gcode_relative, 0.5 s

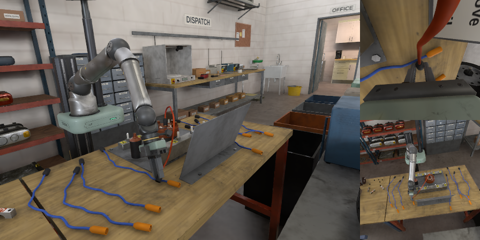R 716 -46 33, 38 -15 -91, 92 3 38, 21. Base. Camera 1250 -480 444, -66 69 -29, 73 68 -5

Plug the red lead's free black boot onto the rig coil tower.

G91 G1 X-57.6 Y17.1 Z52.1 A13.4 B4.6 C-7.9 S0.0
